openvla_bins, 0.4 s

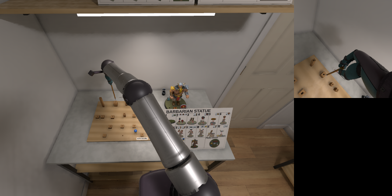R -260 -110 934, 0 66 75, -32 -71 62, 4, tips 15 38 124, 24 55 126, 6 57 125, -10 41 57, -22 41 51. Base. Camera 899, 0 -66 -75

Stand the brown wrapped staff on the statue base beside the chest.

187 120 113 127 106 103 0 128 128 128 128 128 128 128 128 128 128 128 128 128 128 128 128 128 128
